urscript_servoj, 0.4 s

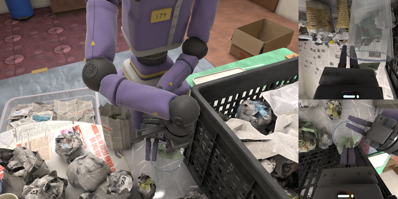R joints 58 27 -54 81 57 -102 -45, 396 -131 197, -21 0 -98, -97 8 21, 2. L joints 26 -11 -65 64 -41 -38 54, 364 -172 133, 71 -42 -57, 57 82 11, 8. Torso joints 152. Camera 717 -340 721, -67 31 -68, 41 91 0
servoj([1.0116, 0.4721, -0.9449, 1.4132, 0.9884, -1.7785, -0.7804]) # right
rq_move(248) # right
servoj([0.4469, -0.1846, -1.1368, 1.1155, -0.7139, -0.6668, 0.9379]) # left
rq_move(227) # left
set_torso([0.152])

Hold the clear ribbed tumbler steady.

servoj([0.9494, 0.4331, -0.9828, 1.2857, 0.9265, -1.6412, -0.8392]) # right
rq_move(255) # right
servoj([0.4463, -0.1835, -1.1368, 1.1155, -0.7143, -0.6640, 0.9402]) # left
rq_move(237) # left
